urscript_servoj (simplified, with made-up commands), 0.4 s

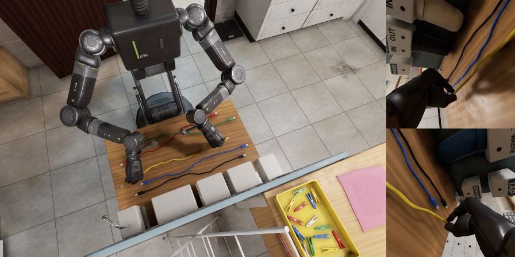R joints 49 39 -60 98 10 -84 36, 548 -279 53, 6 -51 -86, 100 6 3, 0, tips 14 37 125, 16 54 126, 6 44 67, -9 40 59, -21 41 53. L joints 54 26 -69 97 8 -101 48, 519 184 52, -1 52 -85, -100 -5 -2, 0, tips 15 -38 125, 17 -54 126, 6 -44 66, -10 -40 59, -21 -41 53. Torso joints 292. Base. Camera 777 -79 1048, -35 15 -93, 35 94 2
right: servoj([0.8506, 0.6810, -1.0412, 1.7149, 0.1824, -1.4741, 0.6289])
right: rq_move(255)
right: set_thumb([0.014, 0.037, 0.125])
right: set_index([0.016, 0.054, 0.126])
right: set_middle([0.006, 0.044, 0.067])
right: set_ring([-0.009, 0.040, 0.059])
right: set_little([-0.021, 0.041, 0.053])
left: servoj([0.9349, 0.4596, -1.2028, 1.6976, 0.1373, -1.7581, 0.8458])
left: rq_move(255)
left: set_thumb([0.015, -0.038, 0.125])
left: set_index([0.017, -0.054, 0.126])
left: set_middle([0.006, -0.044, 0.066])
left: set_ring([-0.010, -0.040, 0.059])
left: set_little([-0.021, -0.041, 0.053])
set_torso([0.292])
set_base([0.000, 0.000, 0.0000])

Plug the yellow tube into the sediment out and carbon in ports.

right: servoj([0.8697, 0.6887, -1.0550, 1.7257, 0.1986, -1.4872, 0.6342])
right: set_thumb([0.017, 0.055, 0.119])
right: set_index([0.020, 0.035, 0.119])
right: set_middle([0.006, 0.045, 0.063])
right: set_ring([-0.010, 0.041, 0.057])
right: set_little([-0.021, 0.041, 0.051])
left: servoj([0.9414, 0.4597, -1.1983, 1.7087, 0.1433, -1.7743, 0.8407])
left: set_thumb([0.016, -0.056, 0.119])
left: set_index([0.019, -0.035, 0.119])
left: set_middle([0.006, -0.045, 0.063])
left: set_ring([-0.010, -0.042, 0.057])
left: set_little([-0.022, -0.042, 0.051])
set_base([0.000, 0.000, 0.0001])
